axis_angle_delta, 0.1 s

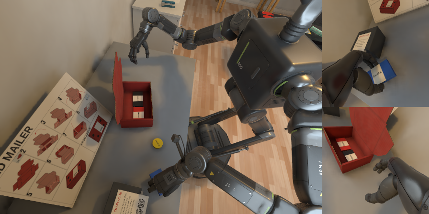R 493 -292 898, -14 22 -97, 85 53 0, 69, tips 14 5 125, 24 88 126, 6 89 125, -10 40 66, -22 39 59. L 469 338 810, 2 1 -100, -94 -35 -2, 48, tips 15 -14 124, 24 -77 125, 6 -77 125, -10 -41 58, -22 -41 52. Base. Camera 554 431 1503, -17 -54 -83, -98 15 10

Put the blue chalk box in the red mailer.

right position: 0.0 0.0 0.0; gripper: 6.8; thumb: 0.0 0.0 0.0; index: 0.0 0.0 0.0; ring: 0.0 0.0 -0.1; little: 0.0 0.0 0.0
left position: 0.0 0.1 3.4; gripper: 3.4; thumb: 0.1 -0.8 -0.1; index: 0.0 0.4 -0.1; middle: 0.0 0.4 -0.1; ring: 0.0 0.0 0.0; little: 0.0 0.0 0.0
base: 0.0 0.0 0.0
